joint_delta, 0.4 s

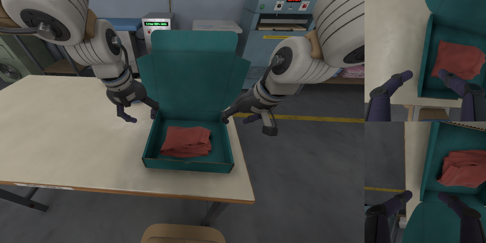R joints 135 22 -110 117 -66 10 90, 426 -149 152, 37 8 -92, -11 99 4, 45, tips 0 -31 146, 0 31 147. L joints 132 22 -108 108 -69 19 -80, 422 148 153, 24 -9 -97, 18 -97 14, 44, tips 0 31 146, 0 -30 147. Torso joints 385. Base. Camera 115 4 455, 70 4 -71, 6 -100 0

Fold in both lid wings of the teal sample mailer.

R518578482524535478402501t500501500i500500500 L488554498431501557500501t500500500i500499500 T501 B500500500
